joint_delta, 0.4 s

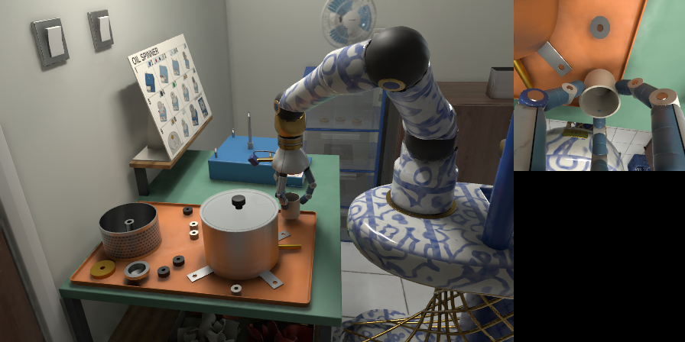R joints -69 50 -86 134 61 60 54, 375 8 70, 0 0 -100, -33 -94 0, 44, tips 0 -29 146, 27 15 146, -26 15 146. Torso joints 450. Base. Camera 280 899 594, 18 -88 -44, -98 -18 -4

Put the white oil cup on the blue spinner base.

R630462449451419538450485t500511496i487492495m513493496 T501 B500500500
